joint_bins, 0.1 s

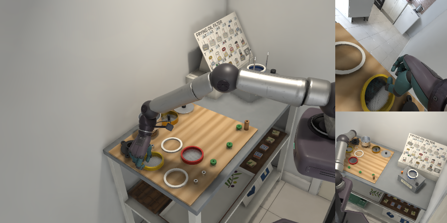R joints -7 83 -3 39 47 61 -105, 697 180 902, 0 0 -100, 5 100 0, 9, tips 18 30 107, 18 64 107, 6 43 74, -10 41 66, -21 39 60. Torso joints 836. Base. Camera 198 854 1769, 39 -71 -59, -90 -42 -8

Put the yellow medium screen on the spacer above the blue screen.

128 132 128 125 128 127 127 23 128 128 128 128 128 128 128 128 128 128 128 128 128 128 128 128 128 128 128
